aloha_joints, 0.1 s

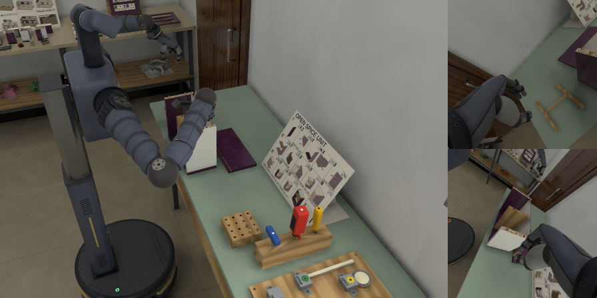R joints 56 79 -40 128 111 -73 -27, 376 -239 1167, 1 0 -100, 28 96 0, 0, tips 15 36 125, 16 56 126, 6 44 73, -10 41 65, -21 39 58. L joints 50 93 -39 125 85 -63 21, 440 359 1161, 0 0 -100, -97 26 0, 36, tips 15 -21 124, 23 -72 125, 6 -72 125, -10 -40 66, -22 -39 60. Torso joints 798. Base. Camera -46 -1446 2086, 31 72 -63, 92 -39 1
[0.864, 1.623, -0.681, 2.188, 1.487, -1.093, 0.369, 0.37, 0.015, -0.021, 0.124, 0.023, -0.072, 0.125, 0.006, -0.072, 0.125, -0.010, -0.040, 0.066, -0.022, -0.039, 0.060, 0.985, 1.373, -0.701, 2.229, 1.945, -1.283, -0.468, 0.00, 0.015, 0.036, 0.125, 0.016, 0.056, 0.126, 0.006, 0.044, 0.073, -0.010, 0.041, 0.065, -0.021, 0.039, 0.058, 0.798, 0.000, 0.000, 0.000]

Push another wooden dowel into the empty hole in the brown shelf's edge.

[0.864, 1.624, -0.682, 2.187, 1.489, -1.091, 0.368, 0.37, 0.015, -0.021, 0.124, 0.023, -0.071, 0.125, 0.006, -0.072, 0.125, -0.010, -0.041, 0.065, -0.021, -0.039, 0.060, 1.043, 1.182, -0.739, 2.281, 1.821, -1.327, -0.292, 0.00, 0.015, 0.037, 0.123, 0.016, 0.054, 0.125, 0.006, 0.044, 0.073, -0.010, 0.041, 0.065, -0.021, 0.039, 0.059, 0.798, 0.000, 0.000, 0.000]
